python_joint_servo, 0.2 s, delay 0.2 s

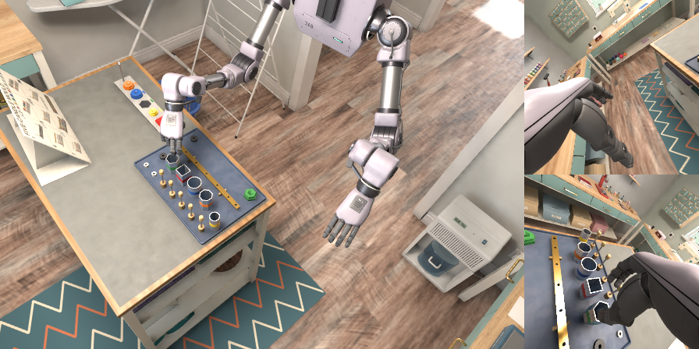R joints 32 0 83 20 -83 -32, 628 -208 165, 0 0 -100, 82 58 0, 50, tips 15 14 124, 23 80 125, 5 80 125, -11 40 67, -27 38 59. L joints 32 28 98 27 -92 3, 594 423 292, 0 0 -100, -100 0 0, 96, tips 15 12 123, 26 -105 124, 5 -106 125, -16 -106 122, -40 -102 103. Torso joints 784. Base. Camera 1211 500 1292, -49 -29 -82, -61 79 9
right.servo_j([0.553, -0.009, 1.441, 0.350, -1.449, -0.560])
right.gripper.move(0.050)
right.move_thumb(0.015, 0.014, 0.124)
right.move_index(0.023, 0.080, 0.125)
right.move_middle(0.005, 0.080, 0.125)
right.move_ring(-0.011, 0.040, 0.067)
right.move_little(-0.027, 0.038, 0.059)
left.servo_j([0.556, 0.481, 1.704, 0.479, -1.599, 0.061])
left.gripper.move(0.096)
left.move_thumb(0.015, 0.012, 0.123)
left.move_index(0.026, -0.105, 0.124)
left.move_middle(0.005, -0.106, 0.125)
left.move_ring(-0.016, -0.106, 0.122)
left.move_little(-0.040, -0.102, 0.103)
torso.move(0.784)
base.move(0.000, 0.000, 0.000)

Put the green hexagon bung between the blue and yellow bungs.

right.gripper.move(0.051)
right.move_middle(0.005, 0.079, 0.125)
right.move_ring(-0.012, 0.041, 0.066)
left.servo_j([0.555, 0.481, 1.704, 0.479, -1.598, 0.062])
base.move(-0.057, 0.063, 0.129)
